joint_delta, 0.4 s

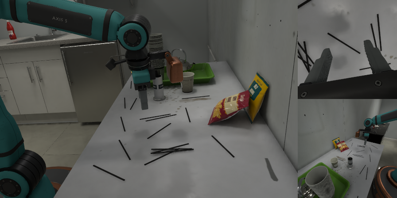R joints -22 -9 118 11 73 -14, 488 220 127, -10 16 -98, -54 82 18, 56. Camera 857 -414 431, -44 81 -38, 89 44 -11

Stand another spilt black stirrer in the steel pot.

R645454570557381198500
